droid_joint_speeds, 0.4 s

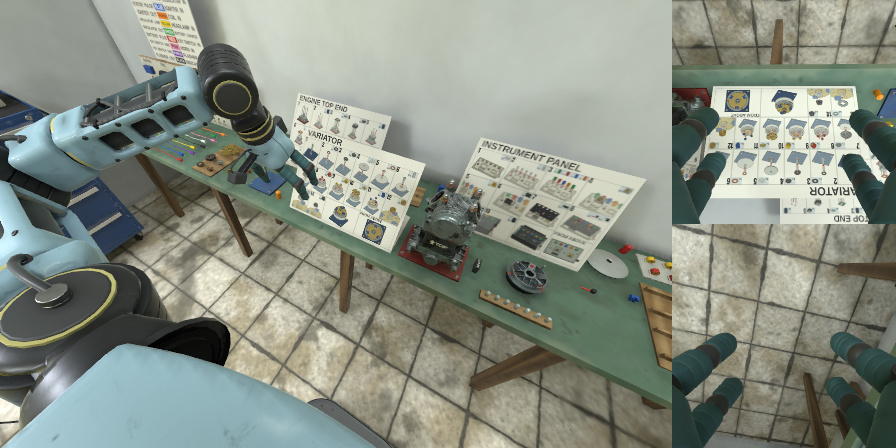R joints -19 67 20 90 69 -90 -21, 363 -557 926, 0 0 -100, 97 24 0, 63, tips 19 -40 131, 19 40 131, -19 40 131, -19 -40 131. L joints 78 89 -60 128 88 -89 -52, 420 341 1138, 34 0 -94, 1 100 0, 89, tips 18 53 131, 19 -52 131, -19 -52 131, -19 53 131. Torso joints 769. Base. Head 31 49. Camera 119 40 1467, 56 34 -75, 52 -85 0

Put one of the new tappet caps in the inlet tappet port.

[0.00, 0.00, 0.00, -0.01, 0.00, 0.00, -0.01, 0.43, 0.000, 0.000, 0.000, 0.000, 0.000, 0.000, 0.000, 0.000, 0.000, 0.000, 0.000, 0.000, 0.00, -0.01, 0.00, 0.01, 0.00, -0.01, 0.01, 0.21, 0.000, 0.000, 0.000, 0.000, 0.000, 0.000, 0.000, 0.000, 0.000, 0.000, 0.000, 0.000, 0.000, -0.005, -0.049, 0.050, 0.00, 0.00]
